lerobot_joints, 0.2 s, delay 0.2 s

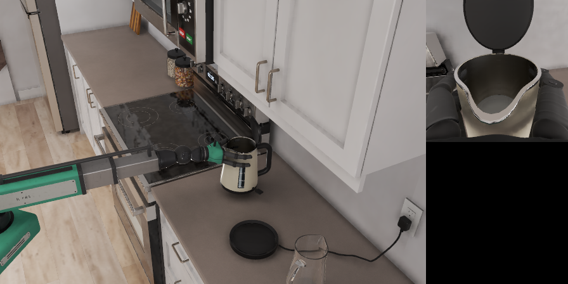R joints 50 96 142 -27 -9 117, 654 -749 191, 58 -80 -14, -81 -59 0, 112, tips 18 -62 148, 18 66 148, -18 69 147, -18 -66 148. Torso joints 813. Camera -782 -1105 1230, 79 26 -56, 32 -95 0
{"j1.pos": 50.1, "j2.pos": 95.9, "j3.pos": 141.9, "j4.pos": -26.9, "j5.pos": -9.0, "j6.pos": 117.2, "grip.pos": 89, "thumb_x.pos": 18.1, "thumb_y.pos": -62.3, "thumb_z.pos": 148.2, "index_x.pos": 18.4, "index_y.pos": 65.8, "index_z.pos": 148.5, "middle_x.pos": -18.4, "middle_y.pos": 69.4, "middle_z.pos": 147.0, "ring_x.pos": -18.4, "ring_y.pos": -66.2, "ring_z.pos": 148.3, "t1.pos": 813.0}

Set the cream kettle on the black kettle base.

{"j1.pos": 53.0, "j2.pos": 90.7, "j3.pos": 136.1, "j4.pos": -22.4, "j5.pos": -8.2, "j6.pos": 112.3, "grip.pos": 77, "thumb_x.pos": 18.2, "thumb_y.pos": -32.1, "thumb_z.pos": 149.2, "index_x.pos": 18.4, "index_y.pos": 24.8, "index_z.pos": 151.5, "middle_x.pos": -18.4, "middle_y.pos": 23.7, "middle_z.pos": 150.9, "ring_x.pos": -18.4, "ring_y.pos": -17.5, "ring_z.pos": 149.3, "t1.pos": 813.5}
